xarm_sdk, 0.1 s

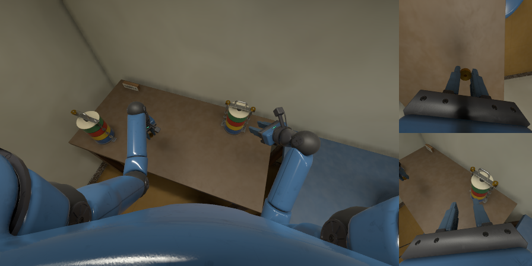R 481 -208 1108, 64 39 -66, 59 -80 9, 36. L 518 309 907, 0 -1 -100, -78 62 -1, 26. Base. Camera 97 5 1697, 50 4 -87, 7 -100 0
right.set_servo_cartesian([481.0, -208.5, 1108.2, 172.5, -48.1, 41.7])
right.set_gripper_position(328)
left.set_servo_cartesian([518.2, 309.0, 906.6, -179.5, -0.4, -128.4])
left.set_gripper_position(235)
base.move(0.0, 0.0, 0.0)

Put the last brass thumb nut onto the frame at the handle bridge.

right.set_servo_cartesian([481.1, -208.4, 1108.2, 172.5, -48.1, 41.7])
left.set_servo_cartesian([520.8, 342.3, 921.2, -179.5, -0.4, -119.4])
left.set_gripper_position(10)
base.move(0.0, -0.1, 0.0)
